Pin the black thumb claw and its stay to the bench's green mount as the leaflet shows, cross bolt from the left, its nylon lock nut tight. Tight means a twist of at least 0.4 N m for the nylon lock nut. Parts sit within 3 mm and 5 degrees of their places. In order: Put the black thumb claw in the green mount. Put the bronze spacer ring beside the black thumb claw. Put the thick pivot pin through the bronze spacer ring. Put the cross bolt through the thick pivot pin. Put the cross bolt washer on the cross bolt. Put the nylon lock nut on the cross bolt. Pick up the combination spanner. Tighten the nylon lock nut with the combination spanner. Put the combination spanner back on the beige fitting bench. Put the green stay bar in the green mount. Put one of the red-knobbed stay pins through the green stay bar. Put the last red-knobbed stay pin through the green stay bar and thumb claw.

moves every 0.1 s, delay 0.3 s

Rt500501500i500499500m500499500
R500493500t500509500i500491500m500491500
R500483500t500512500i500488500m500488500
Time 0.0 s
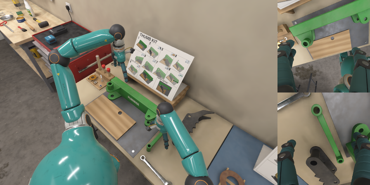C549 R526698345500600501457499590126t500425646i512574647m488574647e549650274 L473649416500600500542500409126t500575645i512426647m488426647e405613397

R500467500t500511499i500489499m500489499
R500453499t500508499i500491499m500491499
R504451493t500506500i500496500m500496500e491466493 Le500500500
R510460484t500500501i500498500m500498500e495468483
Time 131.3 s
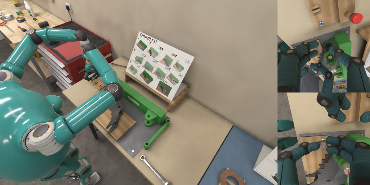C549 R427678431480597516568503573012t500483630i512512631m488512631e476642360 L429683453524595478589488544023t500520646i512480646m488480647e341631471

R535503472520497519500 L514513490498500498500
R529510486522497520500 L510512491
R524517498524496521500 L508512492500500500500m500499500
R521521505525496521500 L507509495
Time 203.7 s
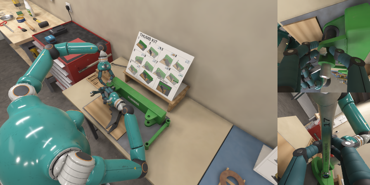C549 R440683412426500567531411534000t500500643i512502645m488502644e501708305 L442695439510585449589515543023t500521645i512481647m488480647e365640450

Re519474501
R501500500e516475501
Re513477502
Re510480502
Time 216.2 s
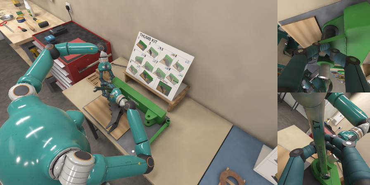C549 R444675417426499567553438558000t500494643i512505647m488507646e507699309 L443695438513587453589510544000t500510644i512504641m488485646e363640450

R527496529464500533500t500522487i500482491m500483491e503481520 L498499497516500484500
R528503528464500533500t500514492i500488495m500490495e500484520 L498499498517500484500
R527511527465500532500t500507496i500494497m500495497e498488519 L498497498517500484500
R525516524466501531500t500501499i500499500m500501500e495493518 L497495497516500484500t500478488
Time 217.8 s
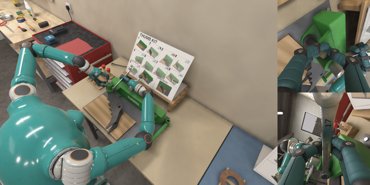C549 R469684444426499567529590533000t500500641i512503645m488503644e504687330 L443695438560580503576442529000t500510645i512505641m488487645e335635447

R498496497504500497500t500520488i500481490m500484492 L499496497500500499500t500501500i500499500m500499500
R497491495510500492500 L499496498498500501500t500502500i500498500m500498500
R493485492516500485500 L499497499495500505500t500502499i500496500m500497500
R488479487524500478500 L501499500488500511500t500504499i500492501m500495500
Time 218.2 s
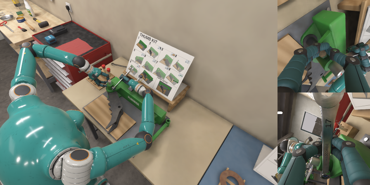C549 R469683443426499567531588536000t500501641i512503645m488503644e504687330 L443695438560580503576442529000t500512645i512504641m488485646e335635447

R484478483529500474500 L502500501482500517500t500509499i500481504m500489500
R480480479532500471500 L502500501479500520500t500509500i500481504m500491500
R478484476532500471500e506507482 L502499501479500520500t500506501i500485504m500497501
R477490476530500473500 L502499500483500515500t500502501i500491502m500503501
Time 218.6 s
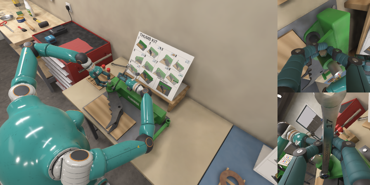C549 R464675438426499567554558561000t500502642i512503645m488503645e506689325 L443695438547588489584460538014t500518645i512495643m488479646e342635448

R481495480524500478500 L502499500490500509500
R490498489513499488500 L500499500496500504500
Ri500482491 L500499500499500501500
hold
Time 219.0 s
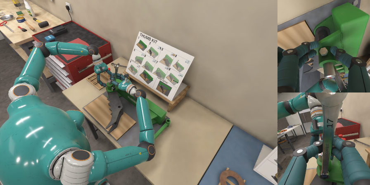C549 R455670428426500567567503574000t500502642i512502645m488503645e507693318 L443695438527590467589490544028t500524646i512480646m488477647e354637450

hold
R499499500 L499501501
R498499501 B500499500
R497500503 L497500503 B500497500
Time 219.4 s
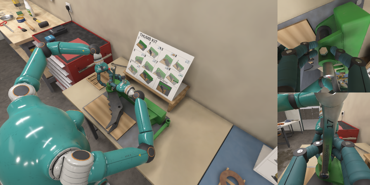C549 R454670427426500567567498574000t500502642i512502646m488503645e507693318 L443695438526590466589491544028t500524646i512479646m488478647e354637450

R496500504t500518488i500481489 L496500504 B500494500
R495500504t500517489i500482490 L495500505 B500492500
R494500505 L494499505i500499501 B500491500
R492500507t500518488 L492499507 B500490500
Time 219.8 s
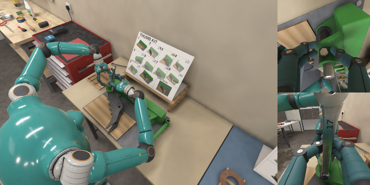C549 R454670428425500567567498575000t500502642i512502646m488503645e508693318 L443695438526590466589491544028t500524646i512479646m488478647e354637449

R491500509 L491500508i500499500 B500488500
R490500509t500517489i500483490m500485492 L490500509 B500487500
R490500509 L490500510 B501486500
R490500509 L489500510e493497499 B501485500
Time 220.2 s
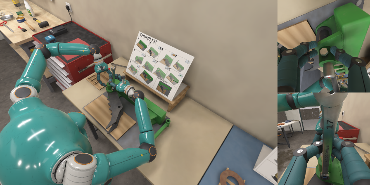C549 R454670428425500567567498575000t500502642i512502646m488503645e509693318 L443695438526590466589491544028t500524646i512478647m488478647e355637446

R489500511 L488500511e491495498 B500484501
R488500511i500482490 L488499511 B500484501
R487499510 L488499510 B500484500
R489500510500501500500 L489501510 B500485500
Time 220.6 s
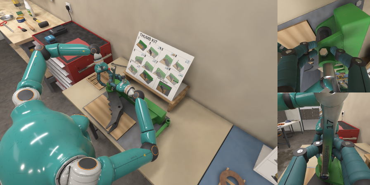C549 R454670428425499567567499575000t500502642i512502645m488503645e512692319 L443695438526590466589491544029t500524646i512478646m488478647e355636441

R489500510i500483490 L490501510 B500485500
R490500509 L490500510 B500486500
R491500508 L490499509 B500487500
R491500508 L491500508 B501488500
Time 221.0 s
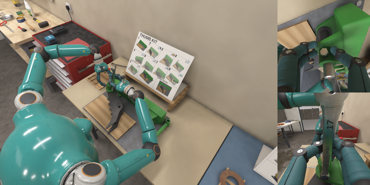C549 R454670428426499567567498574000t500502642i512502645m488503645e514692319 L443695438526590466589491544029t500524646i512478646m488478647e357636436

R492500507t500514491i500485492m500487493 L492500507 B501490500
R494500506t500508495i500490495m500492496e499495506 L494500506 B500492500
R495500505t500505498i500493497m500495498 L495500505 B500493500
R496500503t500514491i500485492m500487493 L496500503 B500495500
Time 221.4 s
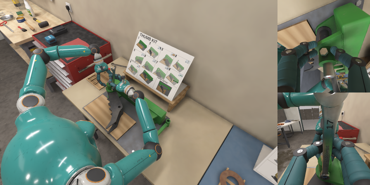C549 R454670428426499567567498574000t500502642i512502645m488503645e516691319 L443695438526590466589491544029t500524646i512478646m488478647e358636432

Rt500519487i500481489m500483490
Rt500517489i500483490m500485492 L499500501
R499500501t500518488i500482489m500484491
Ri500482490
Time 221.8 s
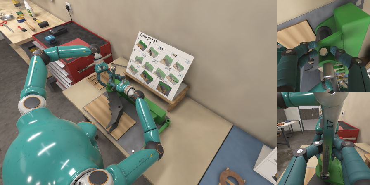C549 R454670427426499567567499574000t500502642i512502646m488503645e517690319 L443695438526590466589491544029t500524646i512478646m488478647e359636430

hold
hold
hold
R499499499501500499500 L501500500t500498500i500501500m500502500
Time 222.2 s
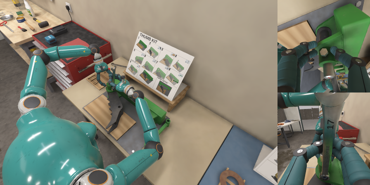C549 R454670428426499567567498574000t500502641i512501645m488503644e517690319 L443695438526590466589491544029t500524646i512478646m488478647e359636430

R498499497502500497500 L502500499499500501500t500497499i500502500m500503499
R494500492508500492500 Lt500491497i500506498m500507498
R489502487515500486500t500512492i500487493m500489494 L501500500498500502500t500498500i500501500m500502500
R483507481523500479500t500506496i500492496m500494497 L500500500495500505500t500494499i500504499m500505499
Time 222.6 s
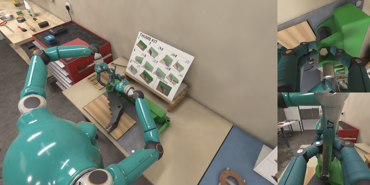C549 R453670427426500567567496574000t500502641i512501645m488503644e517690319 L443695438525590465589492544026t500522645i512479646m488480647e360636431

R479512477530500472500t500514491i500486492m500488494 L501500501492500507500t500503501i500499501m500498501
R479519477533500470500t500518488i500483490m500484492e498518485 L501501501491500508500t500503501
R480523479533499469500e495519485 L501501500491500509500m500497501
R484526483531499471500t500518488i500482490e492521485 L501501500493500508500
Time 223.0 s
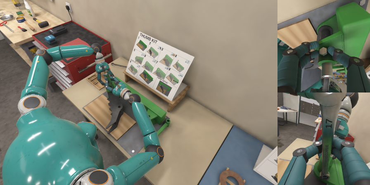C549 R446673419426500567559453565000t500501642i512501645m488504645e518694314 L443695438520589459590501544017t500517644i512482646m488484646e364637432

R488524487528499475500 L501500501495501505500m500499500
R494515493517500485500
R498504498 L500500500499500501500
Rt500516490i500485492m500487493
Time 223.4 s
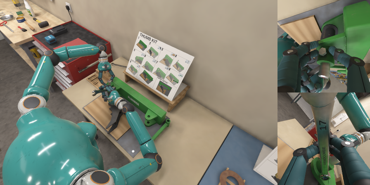C549 R439683412426500567529410532000t500502641i512501645m488502645e514703308 L444695438510586449589515543023t500520645i512481646m488481647e372639433

Rt500510494i500490495m500492496
Rt500504497i500495497m500497498
Rt500498501i500499500m500502501
Rt500496502i500502501m500503502
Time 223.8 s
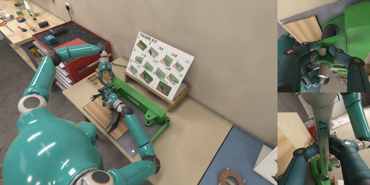C549 R439685411426500567525407527000t500502642i512501645m488503645e514704307 L444695438509585448589517543023t500520645i512481646m488481647e373640433

Rt500496501m500503501
Ri500501500
Ri500501500
Rt500497501
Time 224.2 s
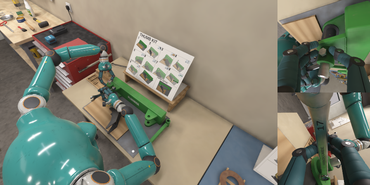C549 R439685411426500567525407527000t500499642i512503646m488505646e514704307 L444695438509585448589517543023t500520645i512481646m488481647e373640433

L499499500503500497500
Ri500502501 L498499499508500492500
L498498499512499488500
Rt500497501 L498498499514499487500
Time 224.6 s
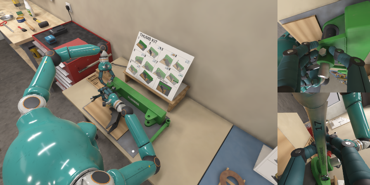C549 R439685411426500567525407527000t500498642i512503646m488507646e514704307 L444695438511586450589514543023t500520645i512481646m488481647e371639433

L498499499511500489500
L499499500506500494500
Ri500503500m500499500
Ri500502500
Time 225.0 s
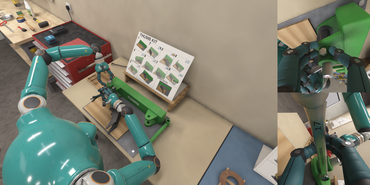C549 R439684411426500567525407527000t500497642i512503646m488507646e514704307 L443694438526590466589491544023t500520645i512481646m488480647e359636430

hold
Rt500509495i500493497m500492497 Lt500495500i500505500m500505500
Rt500519489i500485492m500485492
Rt500522486i500482490m500483490 Lt500495500i500505500m500505500
Rt500514492i500489494m500489494 Lt500495500i500505500m500506500
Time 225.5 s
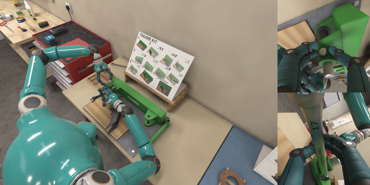C549 R439685411426500567525407527000t500494643i512505647m488506646e514704307 L443694438528591468589488544023t500520645i512481646m488481647e357636430

Rt500506497i500494498m500495498 Lt500495500i500505500m500501499
Rt500499500i500499500m500500501 Lt500498500i500505500m500500499
Rt500496502i500503502m500504502 Lt500501500i500505500
Rm500503501 Li500505500
